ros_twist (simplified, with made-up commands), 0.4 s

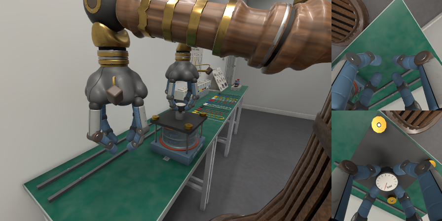R 434 3 1008, 0 0 -100, 14 99 0, 44, tips 0 -32 178, 32 -1 178, 0 32 178, -32 0 178. L 422 333 1005, 0 0 -100, -8 100 0, 38, tips 0 29 179, 28 1 179, 0 -28 178, -29 0 179. Camera 155 545 1205, 51 -79 -34, -84 -55 1

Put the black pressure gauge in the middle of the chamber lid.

right_twist: {linear: {x: 0.000, y: 0.000, z: 0.000}, angular: {x: 0.00, y: 0.00, z: -1.77}}
right_gripper: {position: 0.029}
right_thumb: {thumb_x: 0.000, thumb_y: 0.000, thumb_z: 0.000}
right_index: {index_x: 0.000, index_y: 0.000, index_z: 0.000}
right_middle: {middle_x: 0.000, middle_y: 0.000, middle_z: 0.000}
right_ring: {ring_x: 0.000, ring_y: 0.000, ring_z: 0.000}
left_twist: {linear: {x: 0.000, y: 0.000, z: 0.000}, angular: {x: 0.00, y: 0.00, z: 0.00}}
left_gripper: {position: 0.038}
left_thumb: {thumb_x: 0.000, thumb_y: 0.000, thumb_z: 0.000}
left_index: {index_x: 0.000, index_y: 0.000, index_z: 0.000}
left_middle: {middle_x: 0.000, middle_y: 0.000, middle_z: 0.000}
left_ring: {ring_x: 0.000, ring_y: 0.000, ring_z: 0.000}
